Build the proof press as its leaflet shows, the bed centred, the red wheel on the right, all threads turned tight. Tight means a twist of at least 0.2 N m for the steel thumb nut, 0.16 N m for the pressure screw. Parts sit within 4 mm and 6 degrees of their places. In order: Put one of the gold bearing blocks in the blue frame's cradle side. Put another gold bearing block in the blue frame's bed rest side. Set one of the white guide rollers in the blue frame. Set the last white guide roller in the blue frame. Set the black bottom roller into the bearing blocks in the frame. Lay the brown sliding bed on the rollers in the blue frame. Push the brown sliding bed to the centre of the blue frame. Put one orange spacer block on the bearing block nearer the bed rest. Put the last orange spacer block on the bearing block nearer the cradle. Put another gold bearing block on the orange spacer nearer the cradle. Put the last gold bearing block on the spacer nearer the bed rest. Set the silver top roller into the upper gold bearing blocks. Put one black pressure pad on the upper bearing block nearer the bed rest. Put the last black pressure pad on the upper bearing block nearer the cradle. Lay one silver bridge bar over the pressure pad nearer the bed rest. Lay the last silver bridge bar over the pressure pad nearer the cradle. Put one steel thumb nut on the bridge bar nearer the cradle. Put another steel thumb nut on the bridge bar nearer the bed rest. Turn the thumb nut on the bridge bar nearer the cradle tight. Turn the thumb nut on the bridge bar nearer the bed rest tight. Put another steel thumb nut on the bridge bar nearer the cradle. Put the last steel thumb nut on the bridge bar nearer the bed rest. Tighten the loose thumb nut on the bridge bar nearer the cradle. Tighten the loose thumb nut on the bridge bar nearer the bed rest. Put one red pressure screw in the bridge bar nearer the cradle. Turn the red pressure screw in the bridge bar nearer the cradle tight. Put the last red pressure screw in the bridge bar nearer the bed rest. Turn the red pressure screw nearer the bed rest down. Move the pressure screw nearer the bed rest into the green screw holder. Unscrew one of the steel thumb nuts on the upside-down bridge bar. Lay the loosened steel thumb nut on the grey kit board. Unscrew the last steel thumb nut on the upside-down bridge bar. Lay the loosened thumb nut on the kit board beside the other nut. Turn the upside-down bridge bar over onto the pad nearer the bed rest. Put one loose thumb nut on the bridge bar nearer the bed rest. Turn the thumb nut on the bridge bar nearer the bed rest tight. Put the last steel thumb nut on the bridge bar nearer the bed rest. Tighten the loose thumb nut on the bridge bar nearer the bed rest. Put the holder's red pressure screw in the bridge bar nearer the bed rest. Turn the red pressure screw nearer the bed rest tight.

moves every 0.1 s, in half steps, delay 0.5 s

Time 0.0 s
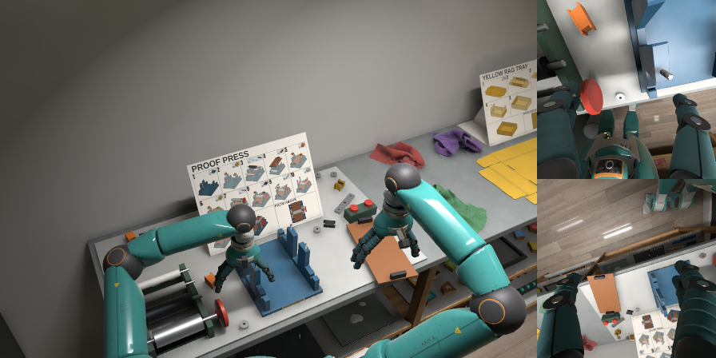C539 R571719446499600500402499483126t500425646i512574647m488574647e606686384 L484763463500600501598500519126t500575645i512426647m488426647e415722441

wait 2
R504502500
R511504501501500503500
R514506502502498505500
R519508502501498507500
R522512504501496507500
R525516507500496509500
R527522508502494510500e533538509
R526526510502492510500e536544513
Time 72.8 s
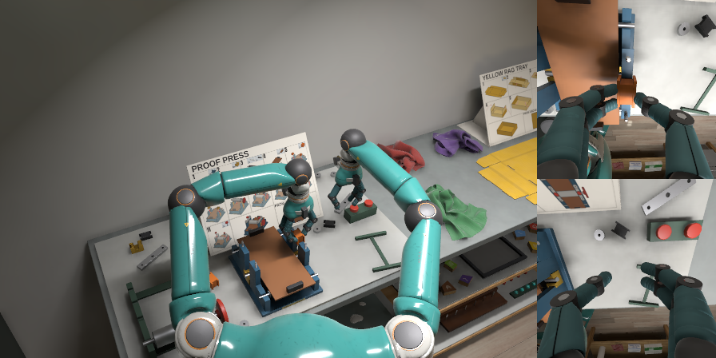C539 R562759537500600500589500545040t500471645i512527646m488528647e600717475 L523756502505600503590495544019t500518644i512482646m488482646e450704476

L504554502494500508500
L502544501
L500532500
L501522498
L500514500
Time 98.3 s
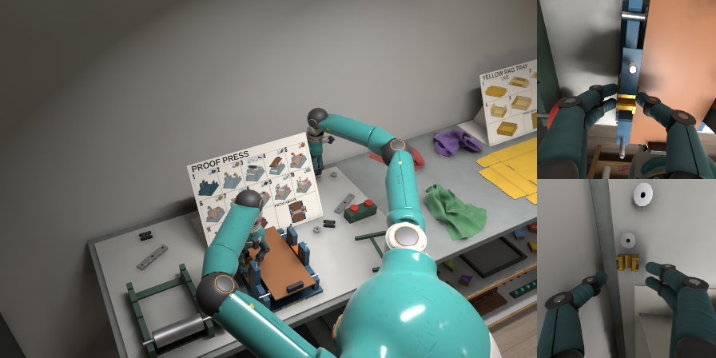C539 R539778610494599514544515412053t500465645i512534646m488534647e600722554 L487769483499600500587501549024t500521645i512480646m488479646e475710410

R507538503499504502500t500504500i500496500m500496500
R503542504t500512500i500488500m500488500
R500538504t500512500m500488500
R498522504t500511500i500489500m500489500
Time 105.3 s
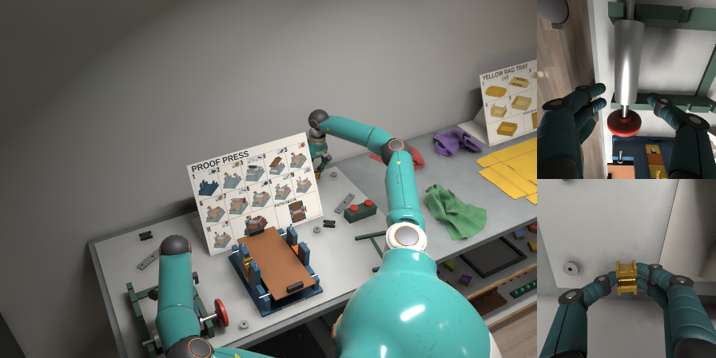C539 R545780602499600499420499440019t500482644i512518646m488517646e600722554 L448766440500600500455500589057t500538645i512464646m488464646e467705368

R553466401497422505500e573526468
R533468396497418505500e552522474
R505468396497418505500e524512487
R476470396497418505500e496504503
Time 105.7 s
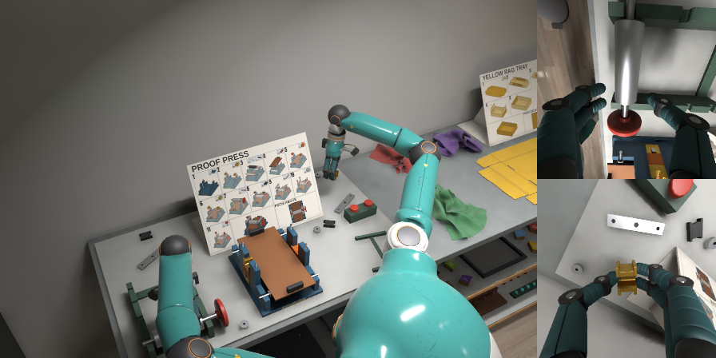C539 R559767585498600497466497406019t500482644i512518646m488517646e620720548 L448766440500600500455500589057t500538645i512464646m488464646e467705368

R448472400499422506500e469494519
R430476405499426506500
R423478406499428506500
R422478408498428508500
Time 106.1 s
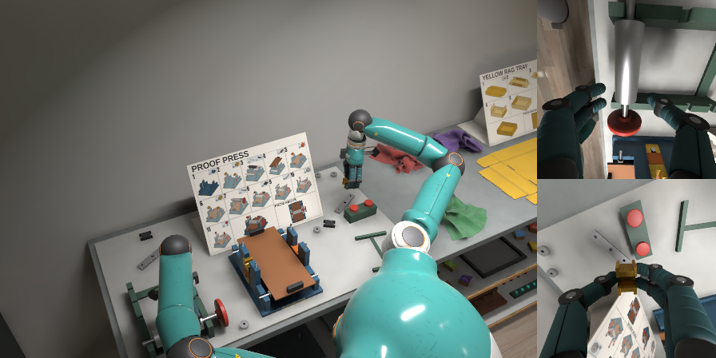C539 R569760563496600495525496403019t500482644i512518646m488517646e637725541 L448766440500600500455500589057t500538645i512464646m488464646e467705368

R421478410500430509500
R421478410502430510500
R421478410502428510500
R422484412501428512500e407460505
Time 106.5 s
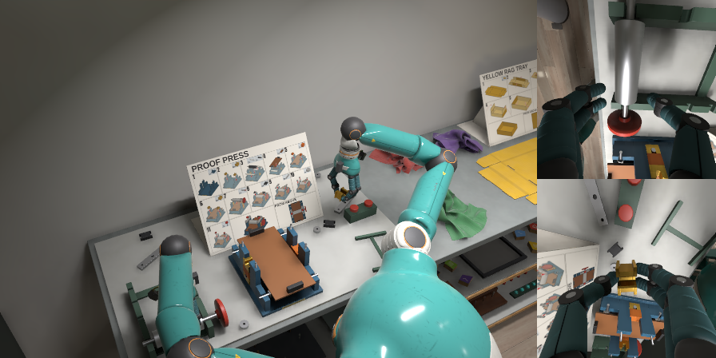C539 R555753539494600492579500438019t500482644i512518646m488517646e628722545 L448766440500600500455500589057t500538645i512464646m488464646e467705368

R428500417501424512500e414466499
R438516429501424512500e424478497
R461538457500446509500
R484550483501472507500
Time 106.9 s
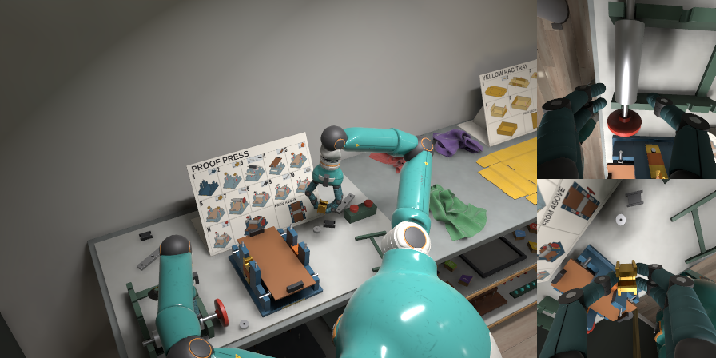C539 R540749522493599490598505482019t500482644i512518646m488517646e614716549 L448766440500600500455500589057t500538645i512464646m488464646e467705368

R497534496500488504500
hold
hold
hold
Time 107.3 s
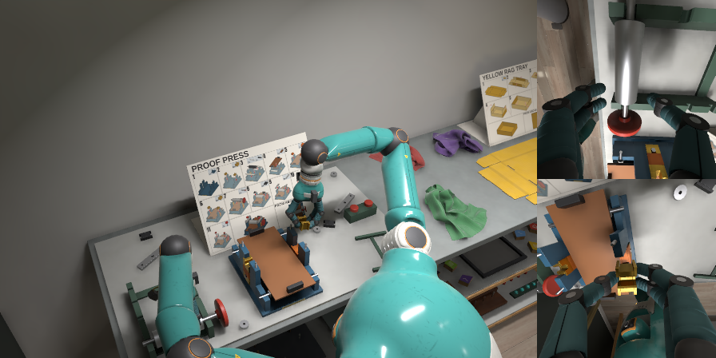C539 R525751504491599487592513537019t500482644i512518646m488517646e594709550 L448766440500600500455500589057t500538645i512464646m488464646e467705368

R498506499500500496500 L500522500
R496510498502500492500 L503544499
R496510498 L501550498498500499500
R498508499 L500544500t500496500i500504500m500504500
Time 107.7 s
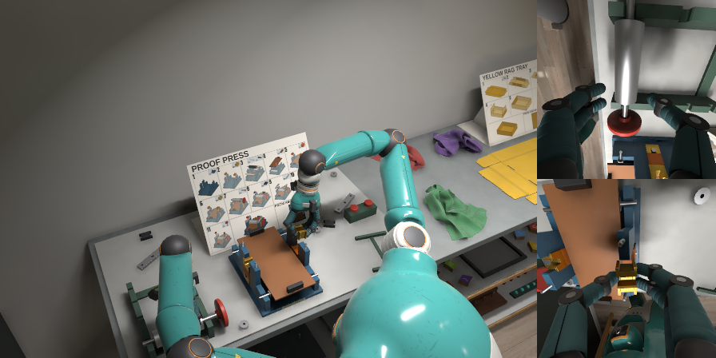C539 R524757503490599486588515545019t500482644i512518646m488517646e593710550 L448766440500600500455500589057t500538645i512464646m488464646e467705368

R498506499 L502538501t500488500i500512500m500512500
R496502500 L503530499
R496502500504500502500 L500518500t500488500i500511500m500511500
R498502499508500502500 Lt500499500i500499500m500499500
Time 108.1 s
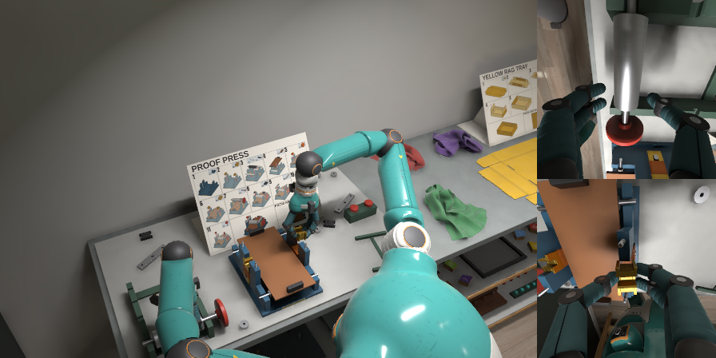C539 R524758503493599487589512545019t500482644i512518646m488517646e591710550 L448772440500600500455500589057t500538645i512464646m488464646e466707368

R499504497514502498500 Lt500488496i500507498m500507498
R499506497515502492500 Lt500477491i500516495m500516495
R498504499510500494500 Lt500469487i500523492m500523492
Lt500471489i500523493
